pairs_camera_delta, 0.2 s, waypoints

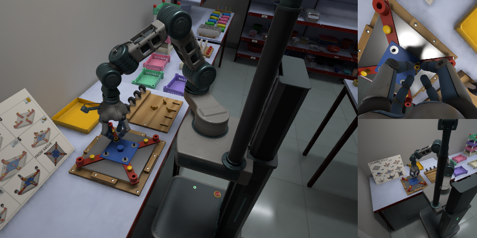R -260 54 962, -9 77 63, 41 -55 73, 29, tips 0 -24 157, 24 0 157, 0 24 157, -25 0 157. Base. Camera 754, 9 -77 -63

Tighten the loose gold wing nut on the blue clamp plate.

position x=+0 y=+0 z=+0 rotation rx=+5.1 ry=-44.2 rz=-36.1 grip=+1 thumb thumb_x=+0 thumb_y=+0 thumb_z=+0 index index_x=+1 index_y=+0 index_z=+0 middle middle_x=+0 middle_y=+1 middle_z=+0 ring ring_x=+0 ring_y=+0 ring_z=+0 | base forward=+0 left=+0 turn_left=+0.1
